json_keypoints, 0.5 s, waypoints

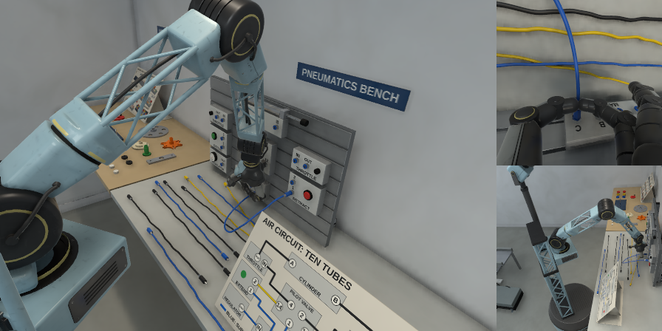R 772 -198 78, 29 6 -95, 51 83 21, 0, tips 0 -13 159, 30 95 176, 0 7 161, -30 95 176. Base. Camera -202 -471 769, 84 25 -49, 31 -95 5
{"arm": {"points": [736.9, -205.4, 192.6, 766.9, -206.5, 76.0, 777.2, -189.8, 80.2], "thumb": [0.0, -12.7, 159.0], "index": [30.3, 95.2, 175.8], "middle": [0.0, 7.2, 161.5], "ring": [-30.3, 95.2, 175.8]}, "base": [0.0, 0.0, 0.000]}

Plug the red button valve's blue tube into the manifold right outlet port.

{"arm": {"points": [736.2, -204.9, 192.2, 761.6, -213.9, 73.8, 780.6, -183.0, 81.3], "thumb": [0.0, -21.1, 157.6], "index": [30.3, 124.4, 156.7], "middle": [0.0, 19.2, 159.3], "ring": [-30.3, 123.9, 156.9]}, "base": [0.4, 0.0, 0.000]}
